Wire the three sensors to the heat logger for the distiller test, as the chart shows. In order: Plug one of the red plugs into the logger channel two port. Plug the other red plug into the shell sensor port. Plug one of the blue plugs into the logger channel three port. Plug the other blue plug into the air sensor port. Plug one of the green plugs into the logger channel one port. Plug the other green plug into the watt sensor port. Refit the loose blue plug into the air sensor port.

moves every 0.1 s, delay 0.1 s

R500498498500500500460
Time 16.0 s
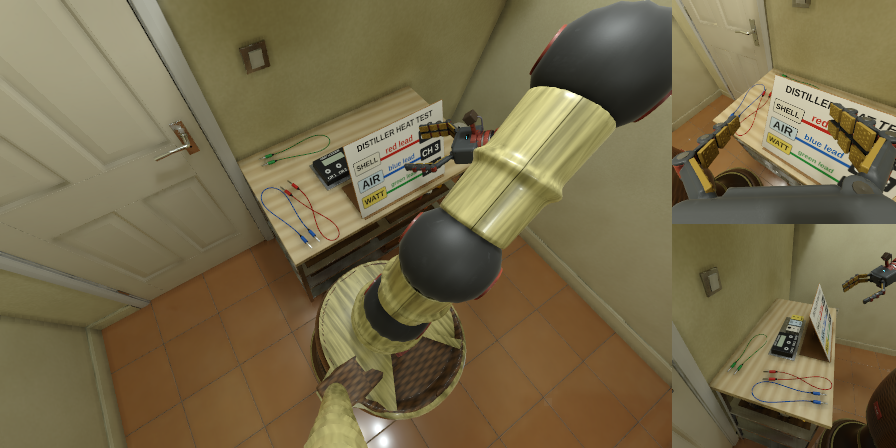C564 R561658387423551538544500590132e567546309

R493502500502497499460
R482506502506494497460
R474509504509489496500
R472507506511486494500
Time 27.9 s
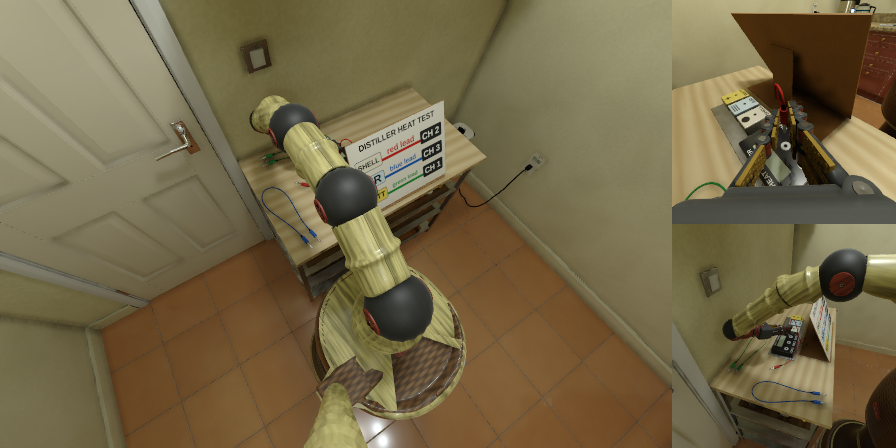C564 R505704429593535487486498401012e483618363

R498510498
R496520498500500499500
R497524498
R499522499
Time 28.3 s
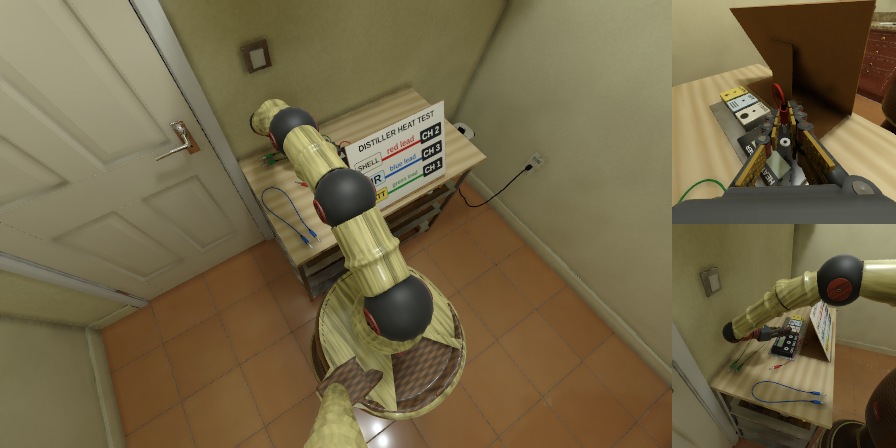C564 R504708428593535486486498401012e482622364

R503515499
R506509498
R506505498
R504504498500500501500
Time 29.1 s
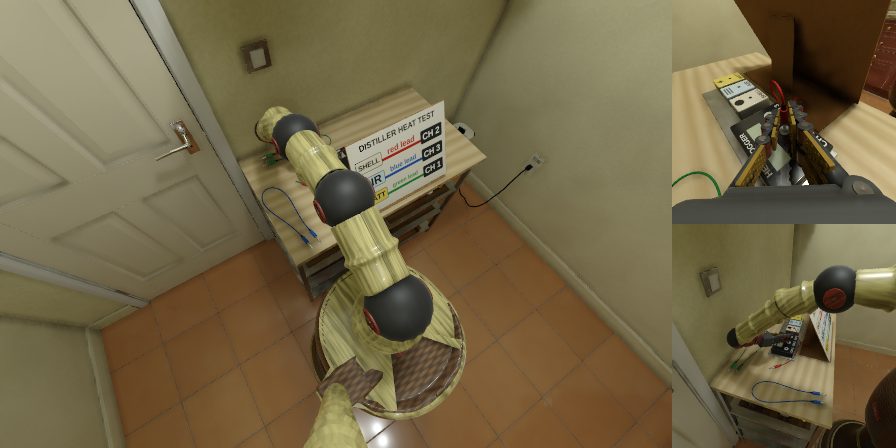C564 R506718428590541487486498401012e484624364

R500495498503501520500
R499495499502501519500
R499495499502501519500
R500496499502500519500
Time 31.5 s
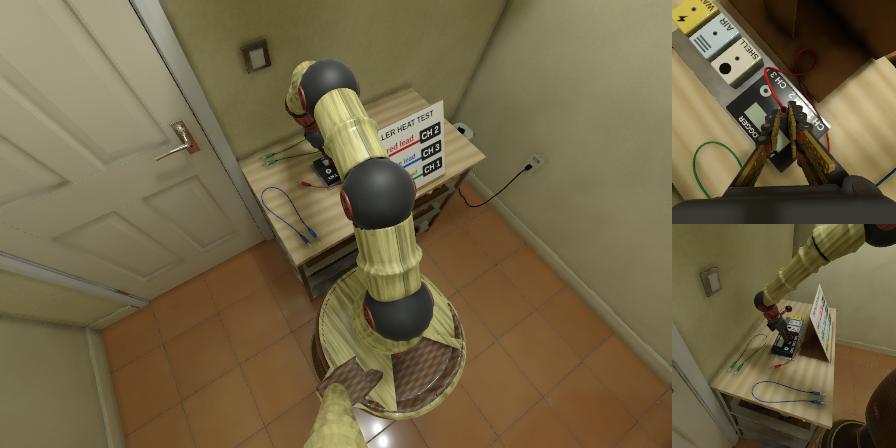C564 R506720429544590493487498401012e503591359

R502497498
hold
hold
R501497498500500499515
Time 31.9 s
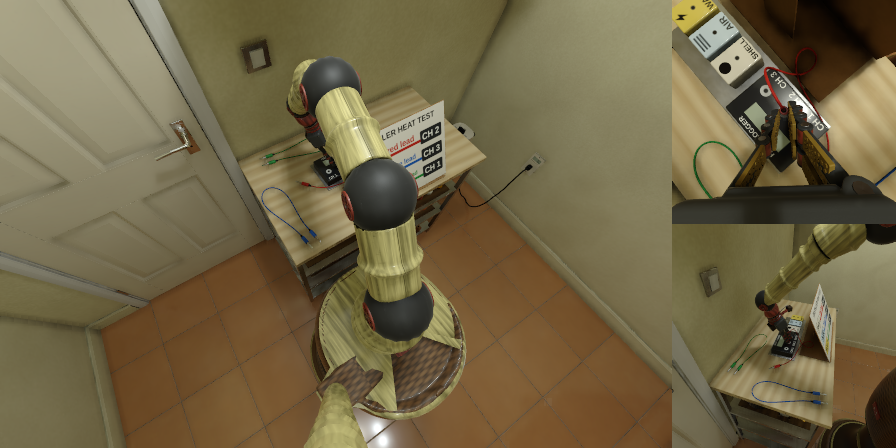C564 R506720428543590493487499401012e504589358

hold
hold
hold
hold
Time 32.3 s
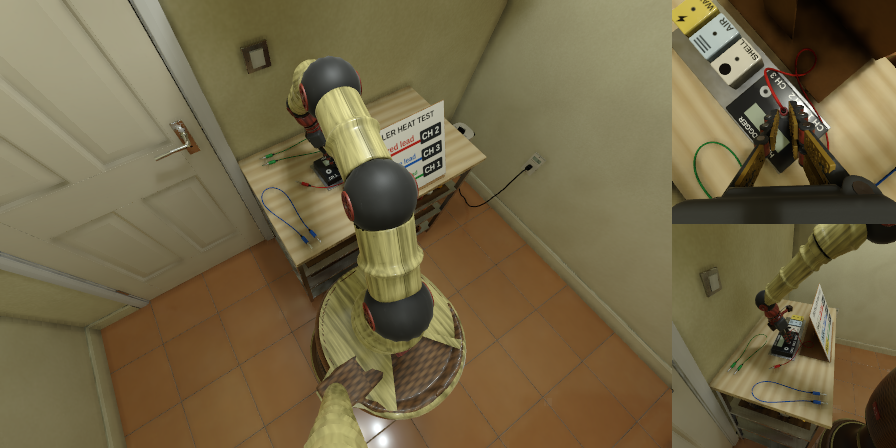C564 R507720428543590493487499401018e503589357

hold
hold
hold
R496493499500500501500
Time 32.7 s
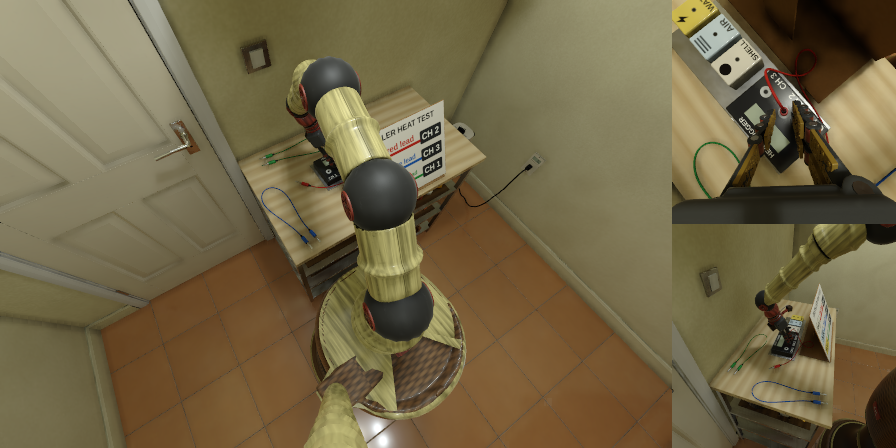C564 R506720428543590493487498401027e503589358

R489483500500500503500
R483475500500500507500
R481473499500501513500
R480475496499502517500
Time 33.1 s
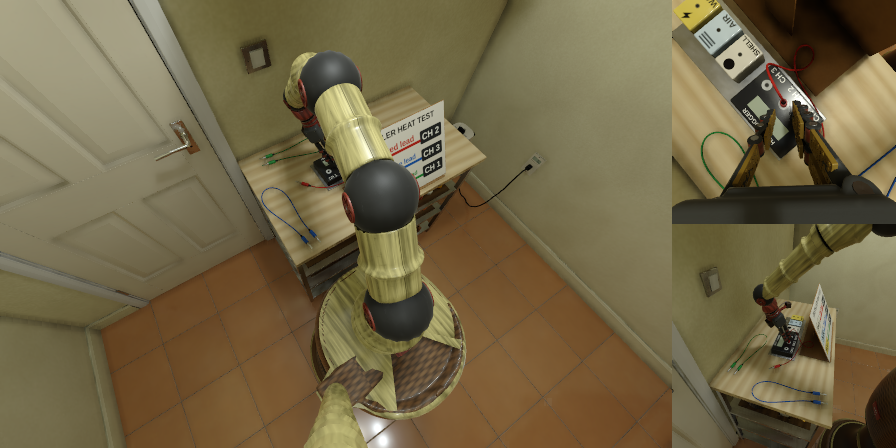C564 R502714428538592493488498401027e503586356

R475476493498502520500
R470483487498502521500
R466493484497503522500
R466507479496503521500
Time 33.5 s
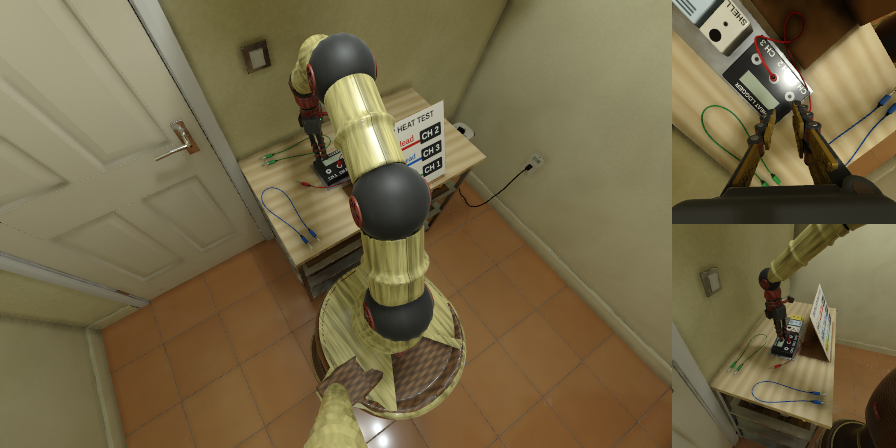C564 R491707426512599491486493401027e508576351

R468520478496503520500
R474529478497504519500
R482530480497506517500
R490528482498506514500
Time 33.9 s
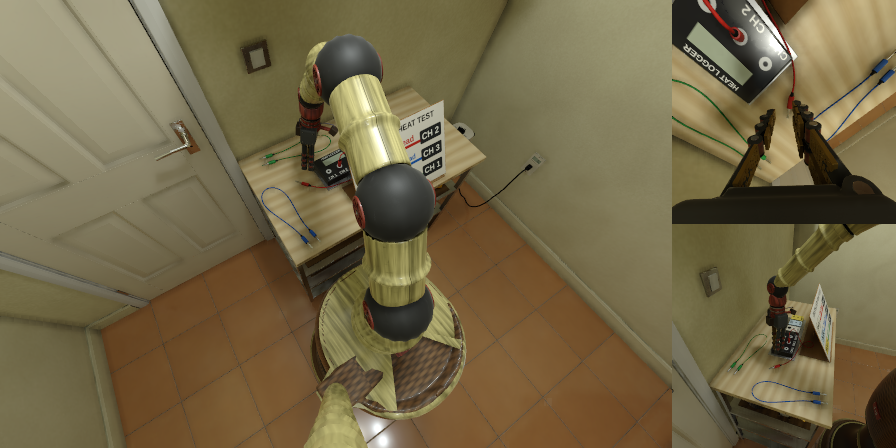C564 R479715418485598487485485402027e511576351

R496524486501505511500
R500517491502504508500
hold
hold
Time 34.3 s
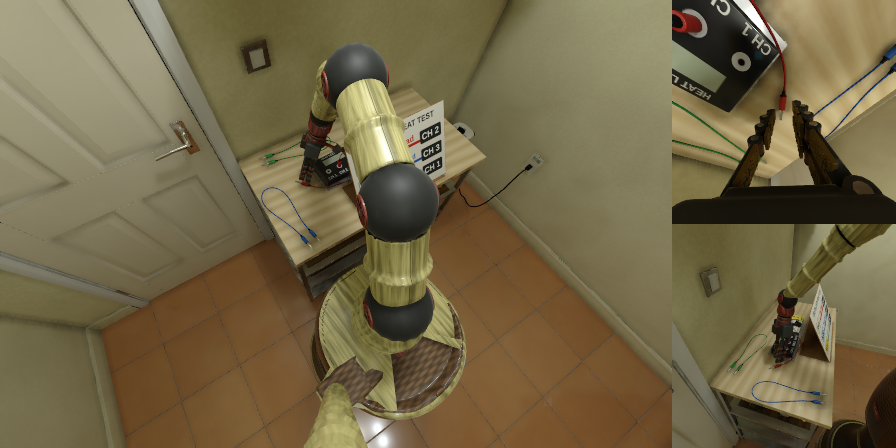C564 R477724414472595489481483403027e513580352

R500499499
hold
hold
hold
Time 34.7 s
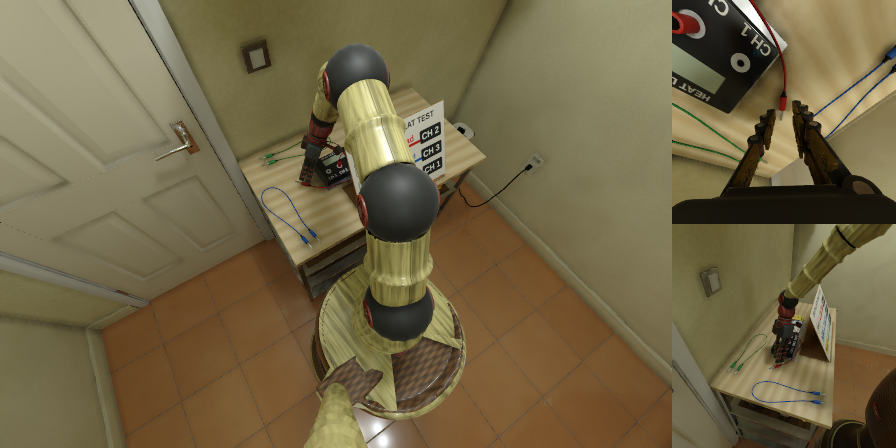C564 R477724414471595489481483403027e514581353

R500498498
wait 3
R499509497500499500504
R498520495
R498525494
R499520496
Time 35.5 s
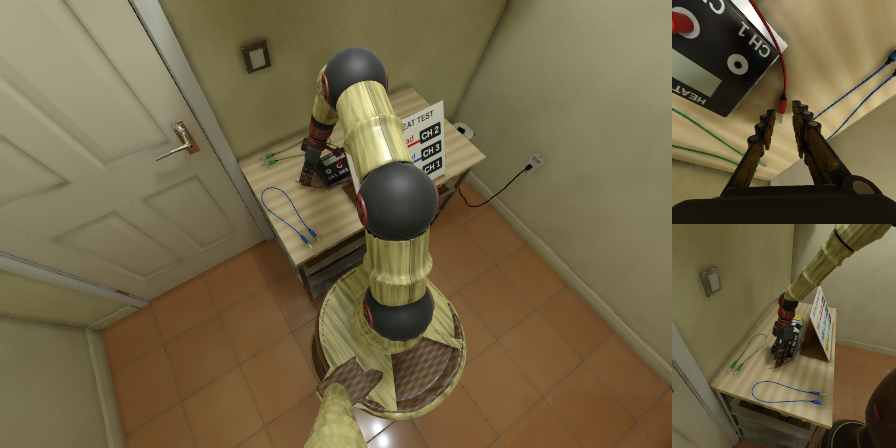C564 R477728413471595488481482403027e513583354

R500514497
R500510496
R500504497
hold
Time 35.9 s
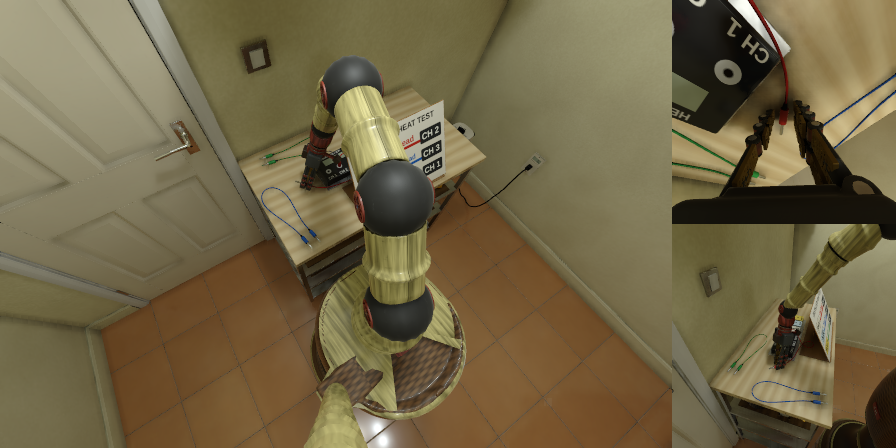C564 R476735412471595489481483403031e513587356

R500503497499500500468
hold
hold
hold
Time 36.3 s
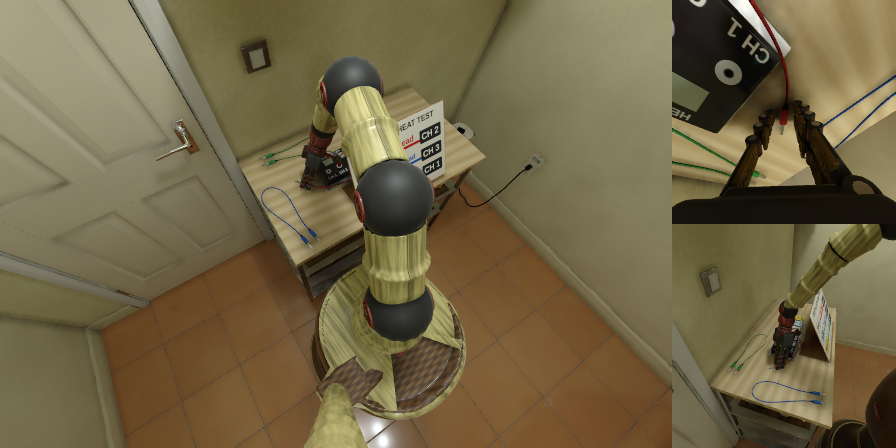C564 R476735413471595489481483403031e512588356

hold
hold
hold
hold
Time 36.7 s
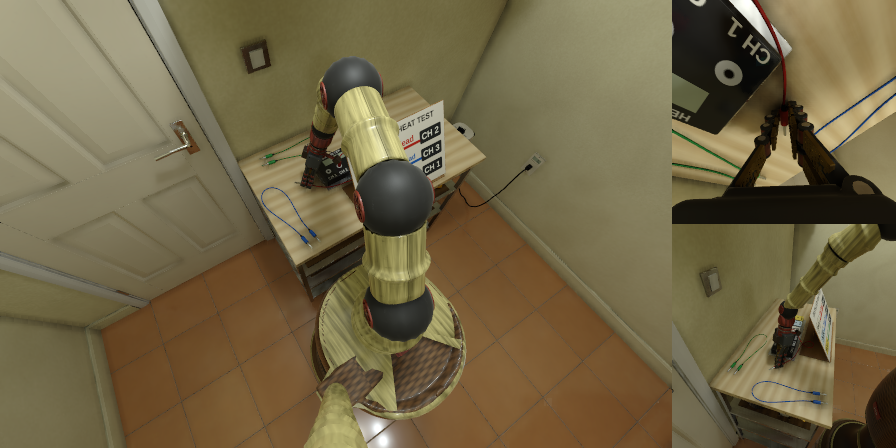C564 R476735413471595489481483403013e513588356

hold
hold
hold
hold
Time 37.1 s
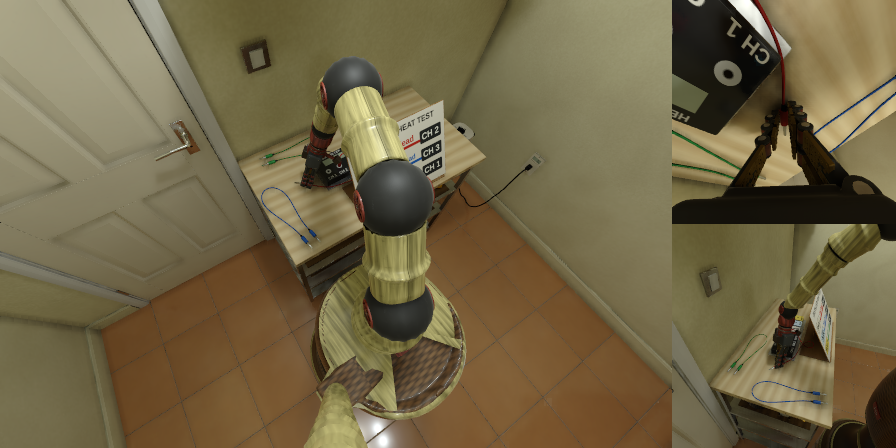C564 R476735413471595489481483403012e513588356

R499488497499499498500
R500475497498497495500
R502464501499494491500
R508464502498490487500
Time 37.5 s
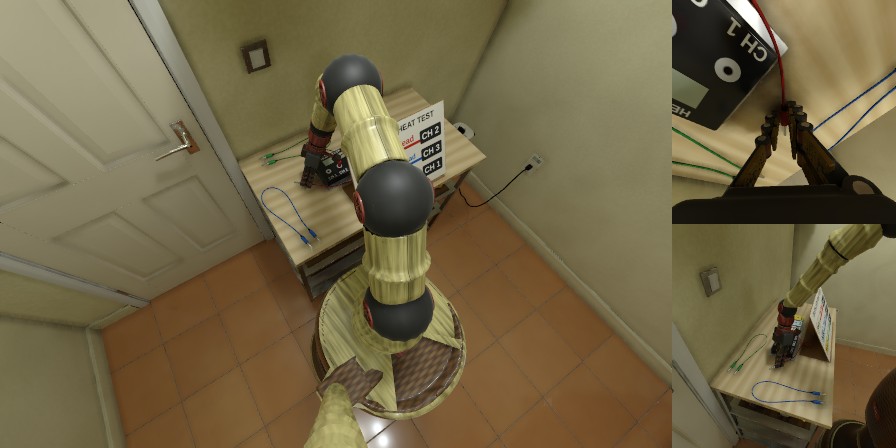C564 R476732412474596487482482403012e512585355

R517465504498489484500
R524465506498489482500
R530465507499490481500
R533466508500491481500
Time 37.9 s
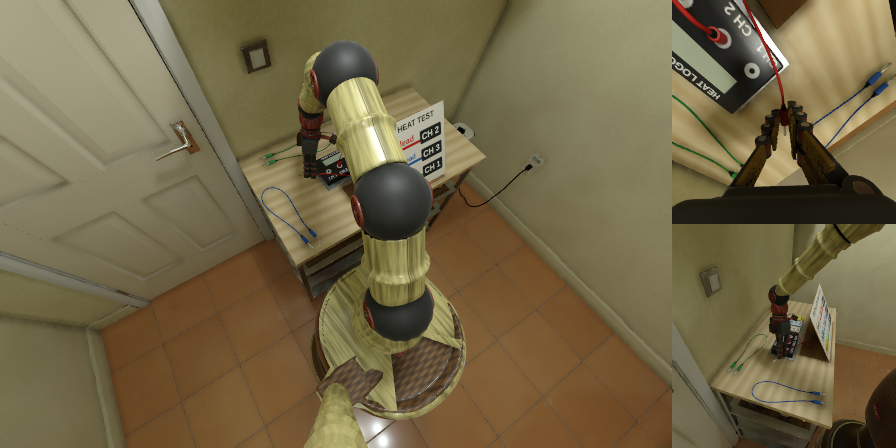C564 R482719413495598482492482402012e509579352

R534468509501491480500
R533470511502492479500
R532473514502493479500
R532476515502493479500
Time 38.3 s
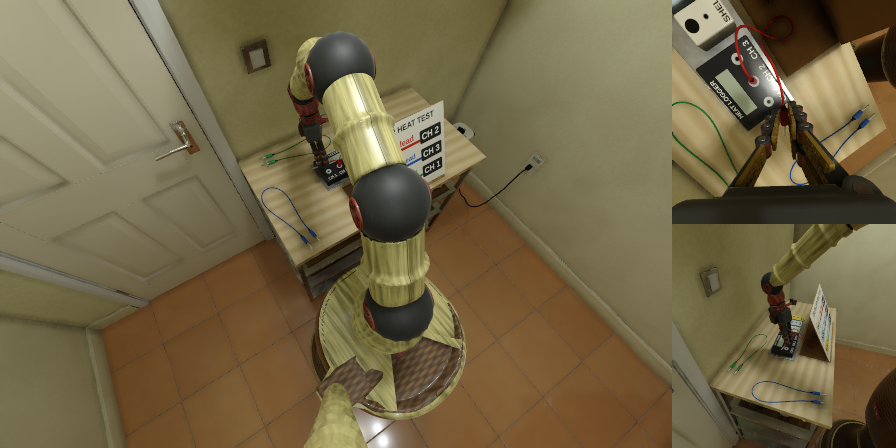C564 R495707417522596484499484401012e507575350

R532478517503494479500
R531480517504494479500
R530484518504494479500
R530488519505494479500
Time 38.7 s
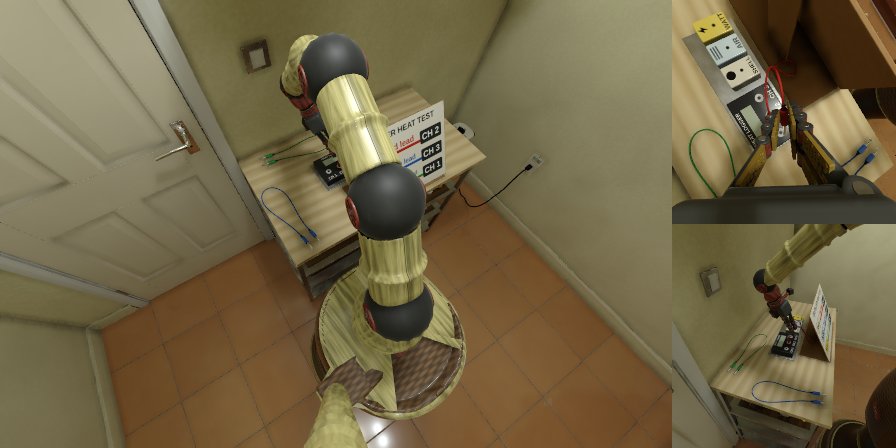C564 R508699423548587489503486401012e504576351

R528492521505494479500
R527496521506494479500
R525499522506494479500
R524501522506494480500
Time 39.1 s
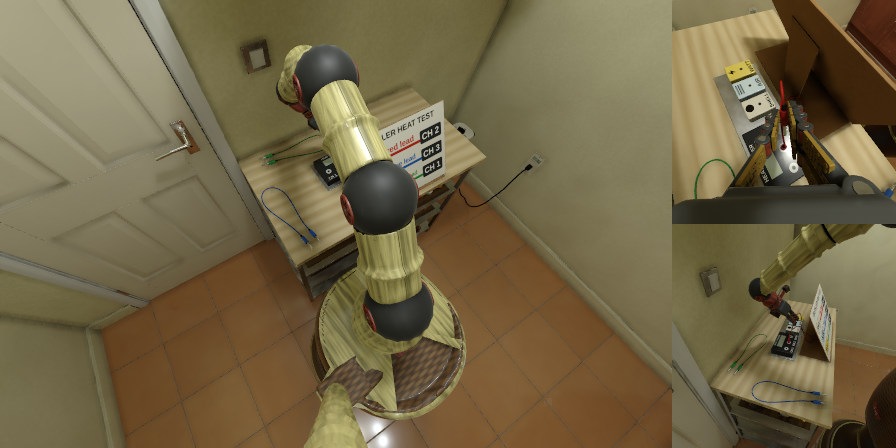C564 R519696432570571498507490401012e501583355

R522502521506493480500
R521503519507493480500
R520505517507493480500
R520508514506493481500
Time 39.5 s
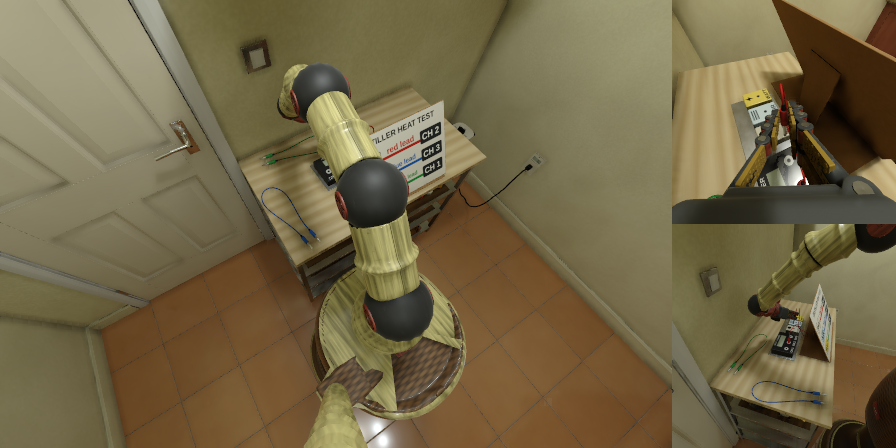C564 R528698440586550509513494401012e498595360

R515512509506494483500
R509514504505495486500
R502509500
R500502499
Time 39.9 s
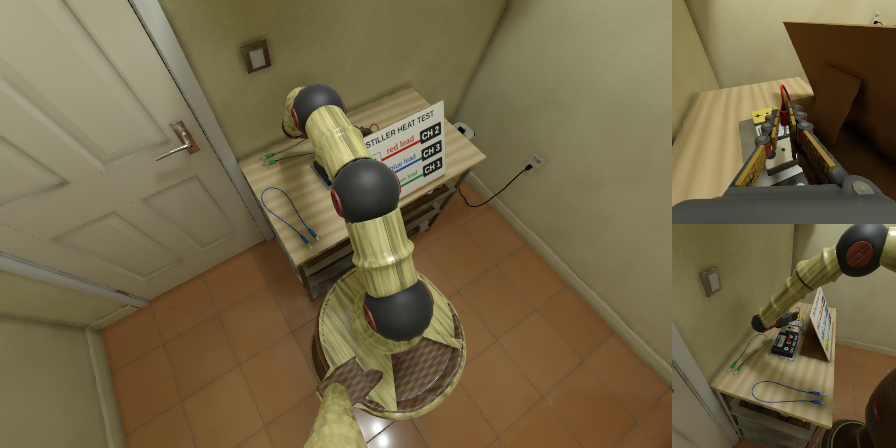C564 R534703444594528518519497402012e496608364

R500497499501499500500
hold
hold
R500500499
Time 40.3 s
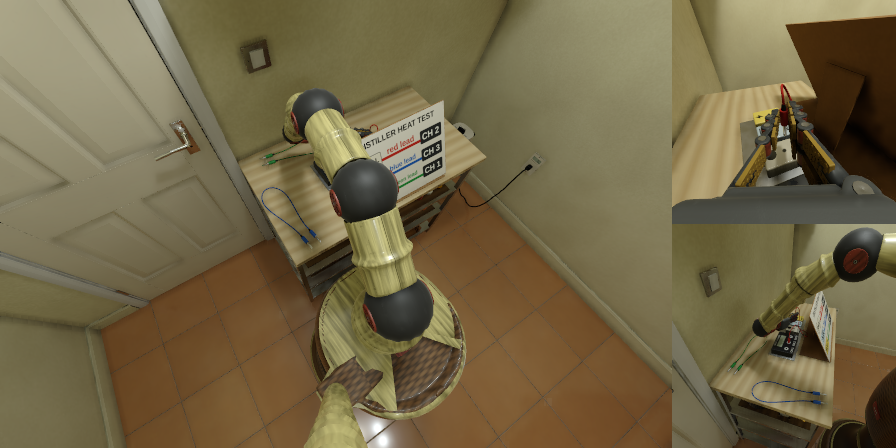C564 R534704445595526520521498402012e496610364

R497510499501501500500
R495521499
R496526499501500500500
R499522499501499500500
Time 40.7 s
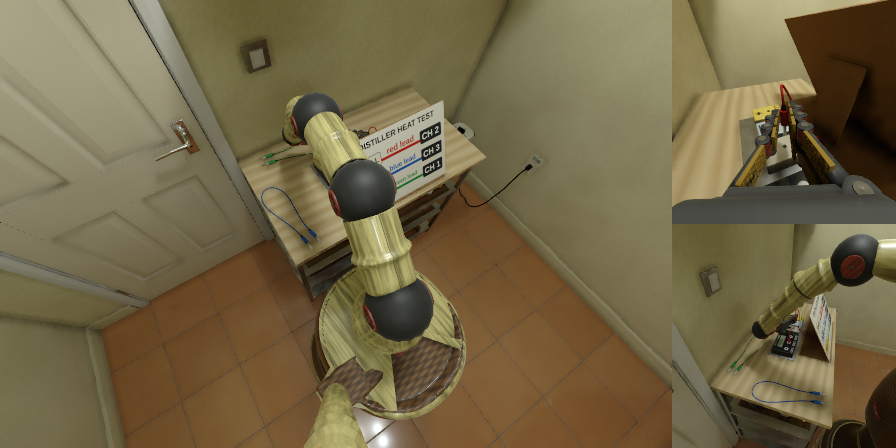C564 R533708445595526519520499402012e495614365

R503514499
R505508499
R505505499
R504505499500500501500
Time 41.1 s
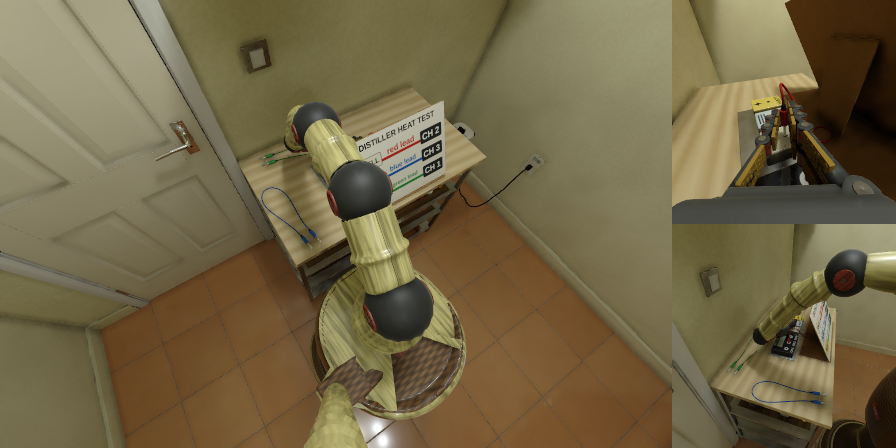C564 R534716445595525520520500402012e495620366

R501503499498500508500
R500501499497500515500
R499496499496500520500
R499495499496500521500
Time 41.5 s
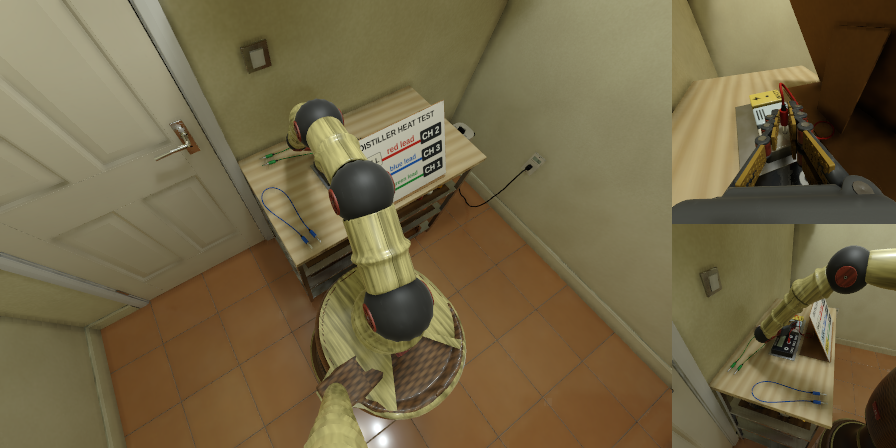C564 R535718445592534519521499402012e497616366

R499495499495500522500
R499496499495500522500
R499495498495500521500
R500495498495500521500
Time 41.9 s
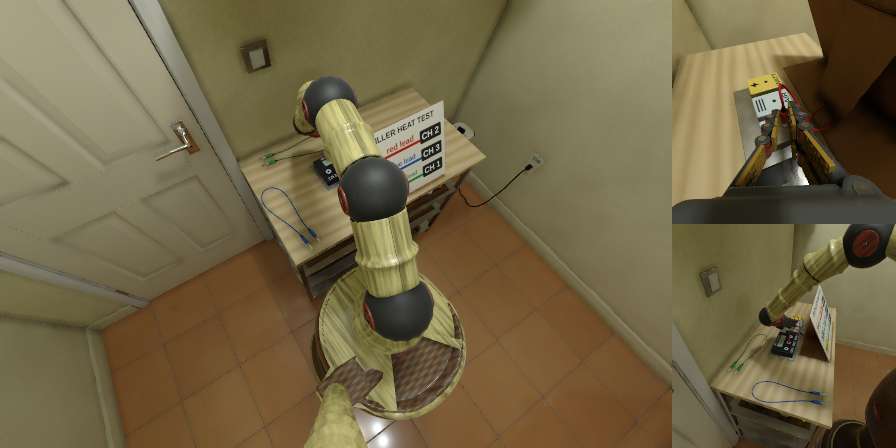C564 R535717445578560517521500402012e503601363

R501495499496501521500
R501496499495501521500
R501496499495500521500
R501497498495500520500
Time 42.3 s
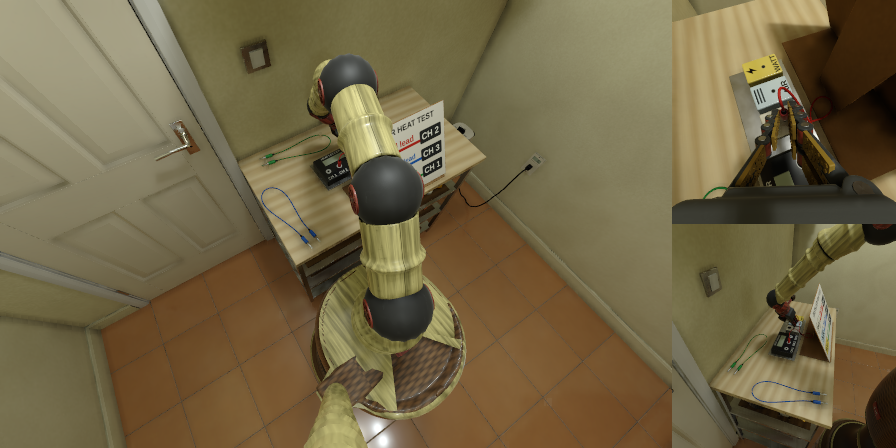C564 R535716445562578513521500402012e512590362

R501503498497500513500
R500510498
R499514498
R499513498
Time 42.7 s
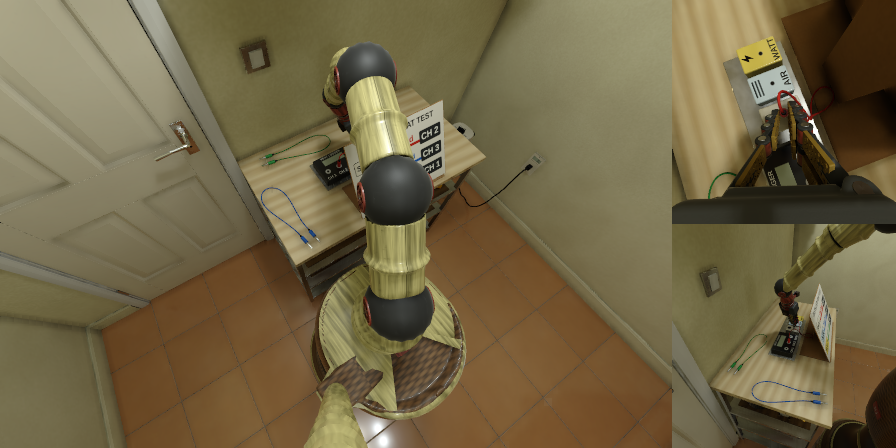C564 R535717446543590509521500402012e518586362

R500513498500500501500
R500515498
R500518498
R500521498
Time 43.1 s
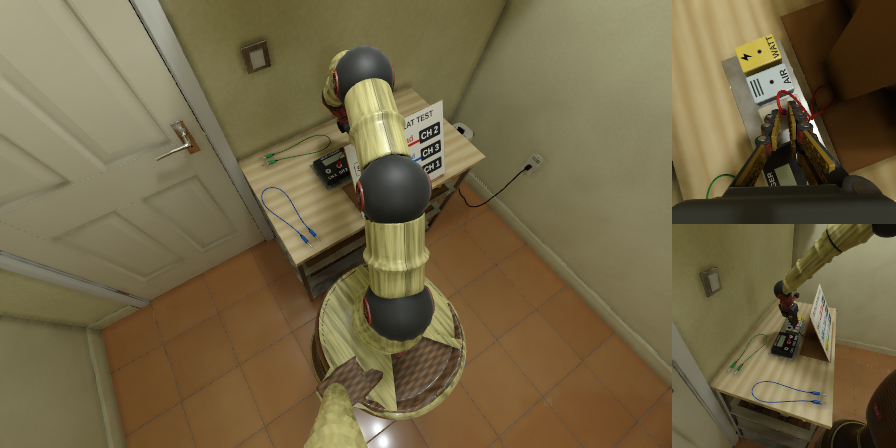C564 R535718448544589509520500402012e518588365

R500522498
hold
hold
hold
